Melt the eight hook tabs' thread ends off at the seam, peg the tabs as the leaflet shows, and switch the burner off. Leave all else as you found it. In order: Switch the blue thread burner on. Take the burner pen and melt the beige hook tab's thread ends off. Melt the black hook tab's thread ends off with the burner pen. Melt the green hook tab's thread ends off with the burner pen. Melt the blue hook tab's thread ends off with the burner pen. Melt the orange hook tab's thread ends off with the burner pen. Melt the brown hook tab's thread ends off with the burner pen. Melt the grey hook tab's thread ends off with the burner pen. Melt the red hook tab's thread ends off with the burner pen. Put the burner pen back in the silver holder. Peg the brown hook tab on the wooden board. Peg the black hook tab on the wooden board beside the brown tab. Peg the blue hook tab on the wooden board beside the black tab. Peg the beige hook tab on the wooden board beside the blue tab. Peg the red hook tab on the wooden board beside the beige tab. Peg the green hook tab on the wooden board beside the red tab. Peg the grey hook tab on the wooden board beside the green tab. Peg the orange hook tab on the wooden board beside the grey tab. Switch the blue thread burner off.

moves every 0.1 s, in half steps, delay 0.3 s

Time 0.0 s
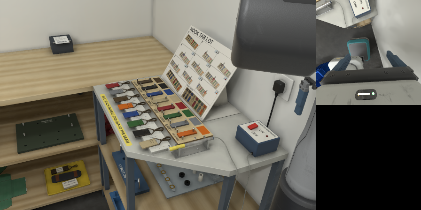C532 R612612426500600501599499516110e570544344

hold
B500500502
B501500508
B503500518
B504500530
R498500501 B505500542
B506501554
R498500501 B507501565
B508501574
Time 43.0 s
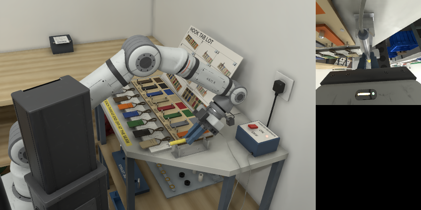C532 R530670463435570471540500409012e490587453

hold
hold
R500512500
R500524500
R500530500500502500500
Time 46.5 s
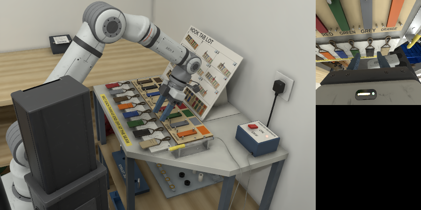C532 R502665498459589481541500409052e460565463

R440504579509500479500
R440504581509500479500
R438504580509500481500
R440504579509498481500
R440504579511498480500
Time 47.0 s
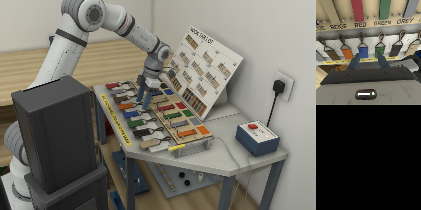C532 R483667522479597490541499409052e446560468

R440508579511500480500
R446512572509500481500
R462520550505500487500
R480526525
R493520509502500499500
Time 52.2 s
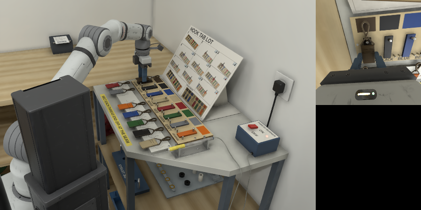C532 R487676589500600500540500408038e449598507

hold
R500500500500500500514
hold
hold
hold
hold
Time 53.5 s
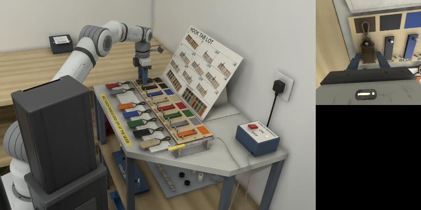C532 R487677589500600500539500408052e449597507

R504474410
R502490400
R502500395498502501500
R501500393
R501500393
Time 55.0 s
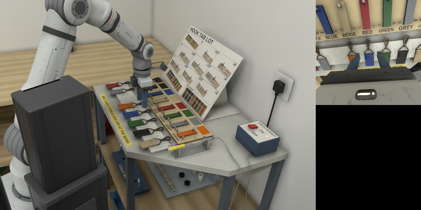C532 R489668513500600501537501407052e440553458

R501508404
R503518434
R501526465
R501520487
hold
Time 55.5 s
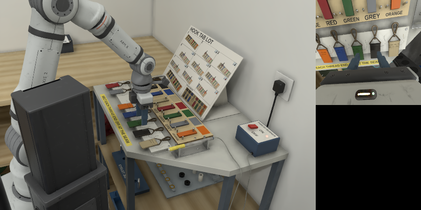C532 R490669488500600501536501407052e437549445

R500500500
hold
hold
hold
hold
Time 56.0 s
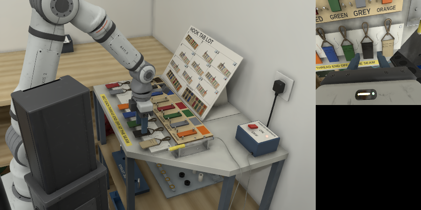C532 R490673485500600500536500407052e438549446

R501514502
R501526502
R499530503
R498526501
R497516499
hold
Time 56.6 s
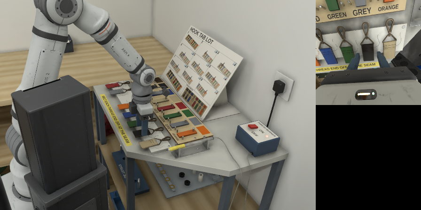C532 R490677486500600500536500407052e441551448

R500500500
R500500500500502500477
hold
hold
hold
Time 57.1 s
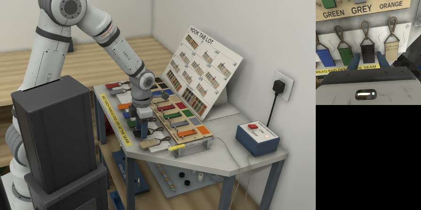C532 R490680486500600500536500407052e442551449

hold
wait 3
R501478502
R502456506
R502446525
R502452551500498500500
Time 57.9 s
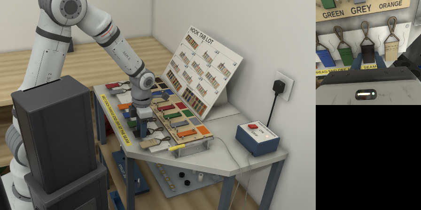C532 R490679486500600500535500406038e441551448

R504472578
R505492595
R503500602
R503500602502498499500
R503500602
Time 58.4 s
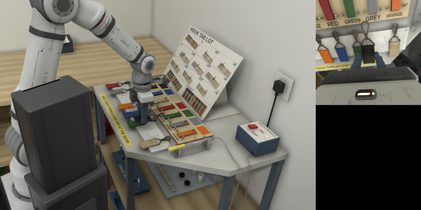C532 R491668499500600499536500407038e439551452

R504502604
R504502604502498499500
R506500604
R506500604
R503500602500498500500
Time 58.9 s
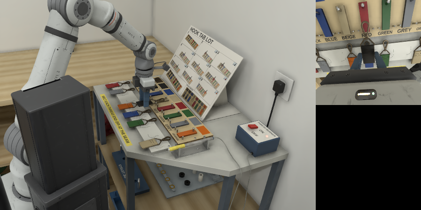C532 R491668527500600500537500407038e444559469

R503500602
R505502602
R505504602
R505506595503498501500
R502514568
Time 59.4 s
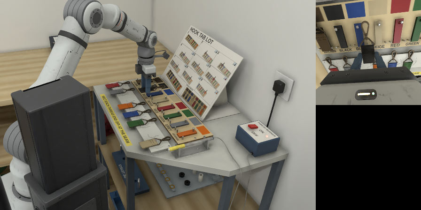C532 R492668555500600499539499408038e448573486

R501522539
R500514515
R502504504
hold
hold
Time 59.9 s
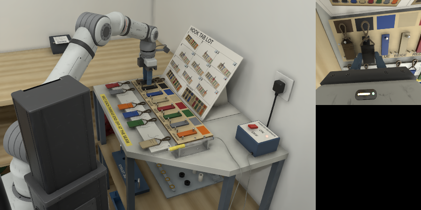C532 R493671574500600500539500408038e451585497

hold
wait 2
R500512500
R499524498
R499528498
R500524500
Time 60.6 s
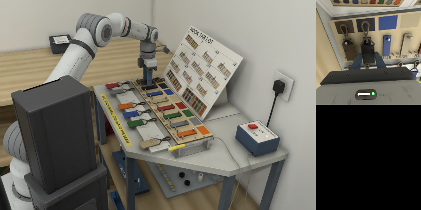C532 R493672574500600500539500408038e451585497

R500514500
hold
hold
hold
hold
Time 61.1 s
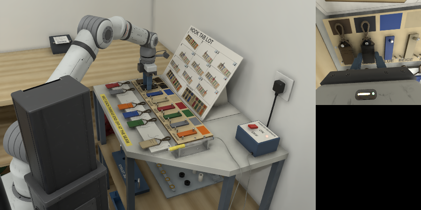C532 R493677574500600500539500408038e451586498

R500500500499500498514
hold
hold
hold
hold
hold
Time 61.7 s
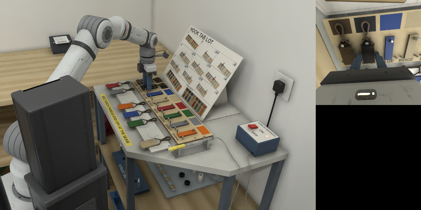C532 R493677574500600500539500408049e451586498

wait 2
R500476500
R498454494
R490448465
R482460431
R475476409
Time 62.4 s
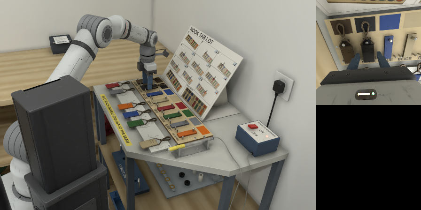C532 R493671573501600500539500408052e450584497

R471494399
R470502396498502501500
R472500395
R472500395
R470502396
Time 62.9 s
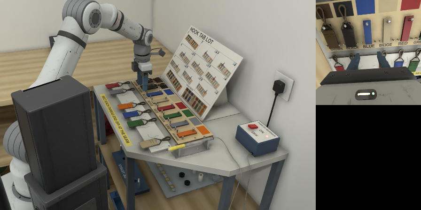C532 R486668547500600500538500408052e444566480

R471504397498502501500
R473508403
R482518431
R489526463
R496520486
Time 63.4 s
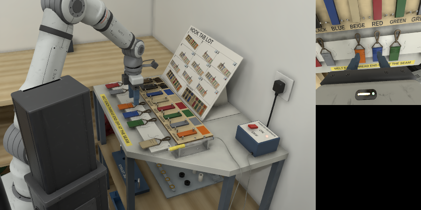C532 R479669522500600500538500407052e437554462

hold
R500500500
hold
hold
hold
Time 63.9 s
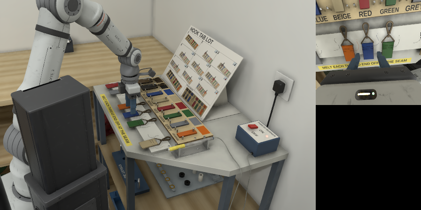C532 R478673517500600500538499407052e437554461

hold
R500512500
R500526500502502499500
R500530500
R499526498
hold
R498504501
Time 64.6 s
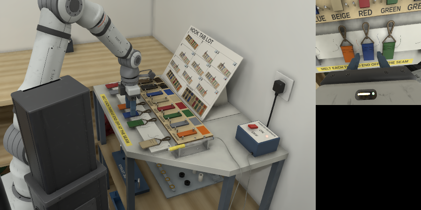C532 R478677517500600500537500407052e438555463

hold
R500500500500500500477
hold
hold
hold
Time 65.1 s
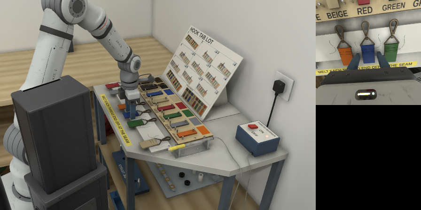C532 R477679517501600500537500407052e439555464

hold
hold
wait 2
R500476500
R502452506
R514446529
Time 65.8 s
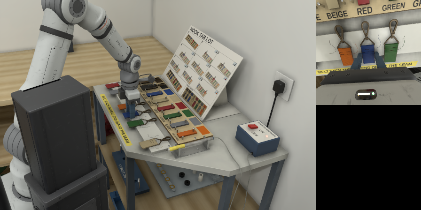C532 R478679517501600500537500407038e439555464

R530456557499498503500
R542476580
R549494592500498500500
R551502598
R552502600
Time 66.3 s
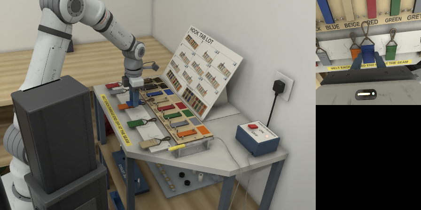C532 R484668530499600500538500407038e440557466

R551502598502498499500
R546506591
R535514568
R521522541
R509516518
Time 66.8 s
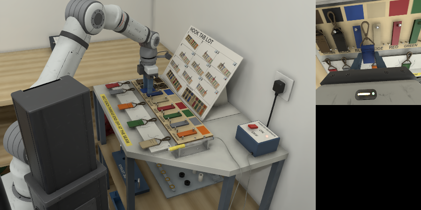C532 R498669556500600500539500408038e450572484

hold
hold
hold
hold
hold
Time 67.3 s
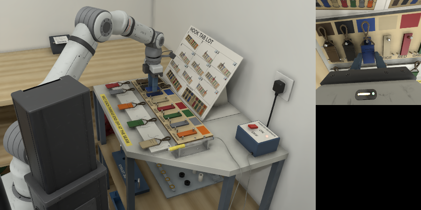C532 R499671559500600500539500408038e453577489

hold
R499512498
R499524498
R500528500
R500524500
R500514500
hold
